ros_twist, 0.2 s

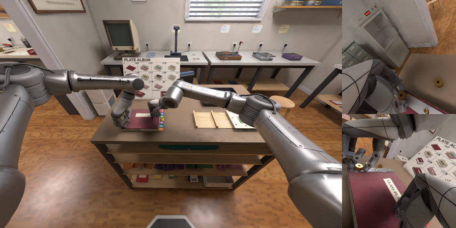R 637 111 43, 0 18 -98, 77 63 12, 0, tips 22 48 87, 19 51 134, 7 47 80, -11 44 72. L 581 265 52, -1 -1 -100, 82 -57 0, 20, tips 15 -31 134, 26 -67 135, 7 -67 135, -11 -44 71. Base. Head 0 42. Camera 138 0 516, 74 0 -67, 0 -100 0

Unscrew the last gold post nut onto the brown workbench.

right_twist: {linear: {x: 0.000, y: 0.000, z: 0.000}, angular: {x: 0.00, y: 0.00, z: 0.00}}
right_gripper: {position: 0.000}
right_thumb: {thumb_x: 0.000, thumb_y: 0.000, thumb_z: 0.000}
right_index: {index_x: 0.000, index_y: 0.000, index_z: 0.000}
right_middle: {middle_x: 0.000, middle_y: 0.000, middle_z: 0.000}
right_ring: {ring_x: 0.000, ring_y: 0.000, ring_z: 0.000}
left_twist: {linear: {x: -0.001, y: 0.000, z: 0.003}, angular: {x: 0.00, y: 0.02, z: -0.02}}
left_gripper: {position: 0.014}
left_thumb: {thumb_x: 0.001, thumb_y: -0.007, thumb_z: 0.000}
left_index: {index_x: 0.000, index_y: 0.012, index_z: 0.000}
left_middle: {middle_x: 0.000, middle_y: 0.012, middle_z: 0.000}
left_ring: {ring_x: 0.000, ring_y: 0.000, ring_z: 0.000}
cmd_vel: {linear: {x: 0.000, y: 0.000}, angular: {z: 0.00}}
head: {pan: 0.00, tilt: 0.00}
